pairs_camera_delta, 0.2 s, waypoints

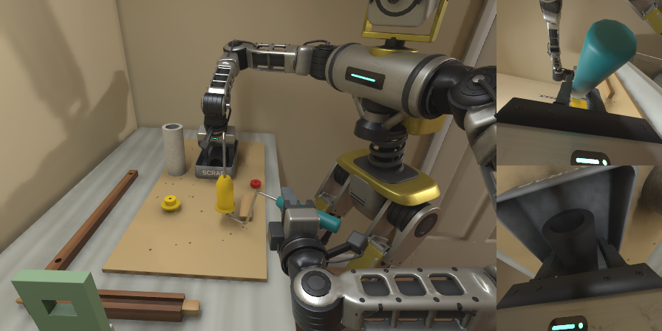R -97 -24 894, -2 68 73, -100 -5 2, 70. L 73 67 521, -6 -49 87, -3 87 49, 25. Base. Camera 448, 4 -88 -48

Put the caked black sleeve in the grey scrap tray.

R: position x=+0 y=+0 z=+0 rotation rx=-0.1 ry=-0.1 rz=+0.1 | L: position x=+0 y=-1 z=+0 rotation rx=+0.3 ry=-0.1 rz=+0.3 grip=-25 | base forward=+0 left=+0 turn_left=+0.0
